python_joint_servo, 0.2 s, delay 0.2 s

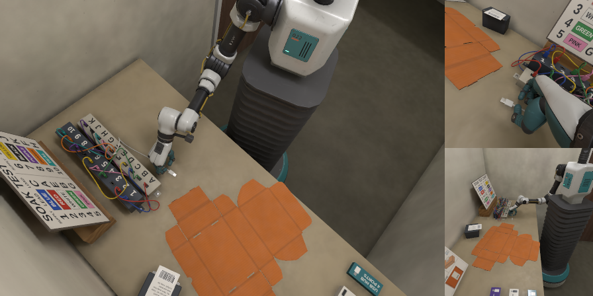R joints 0 14 97 18 -58 17, 462 -282 847, 5 24 -97, 98 -20 0, 4, tips 18 34 106, 18 60 108, 6 44 74, -10 40 66, -21 39 59. Torso joints 458. Base. Camera 821 -30 2041, -41 -7 -91, -39 91 11
arm.servo_j([0.001, 0.242, 1.699, 0.306, -1.015, 0.304])
arm.gripper.move(0.004)
arm.move_thumb(0.018, 0.034, 0.106)
arm.move_index(0.018, 0.060, 0.108)
arm.move_middle(0.006, 0.044, 0.074)
arm.move_ring(-0.010, 0.040, 0.066)
arm.move_little(-0.021, 0.039, 0.059)
torso.move(0.458)
base.move(0.000, 0.000, 0.000)

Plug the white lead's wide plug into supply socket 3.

arm.servo_j([0.001, 0.238, 1.686, 0.303, -1.001, 0.297])
arm.move_index(0.018, 0.060, 0.107)
